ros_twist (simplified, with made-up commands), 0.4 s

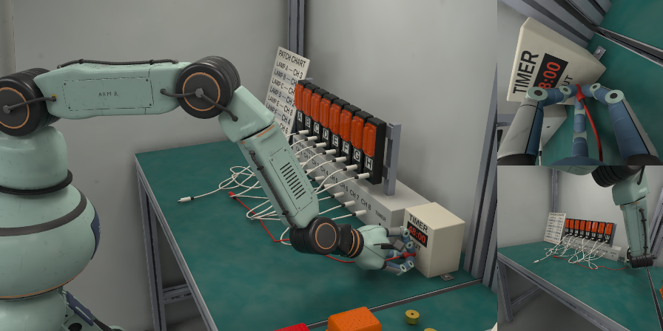R 682 -319 34, 91 2 -41, -41 -2 -91, 6, tips 0 -13 142, 7 6 146, -9 5 146. Base. Camera 23 -1136 681, 32 86 -40, 94 -35 -2

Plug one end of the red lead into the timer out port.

twist: {linear: {x: -0.014, y: -0.001, z: 0.001}, angular: {x: 0.00, y: 0.00, z: 0.00}}
gripper: {position: 0.018}
thumb: {thumb_x: 0.000, thumb_y: 0.000, thumb_z: 0.000}
index: {index_x: 0.000, index_y: 0.000, index_z: 0.000}
middle: {middle_x: 0.000, middle_y: 0.000, middle_z: 0.000}
cmd_vel: {linear: {x: 0.000, y: 0.000}, angular: {z: 0.000}}
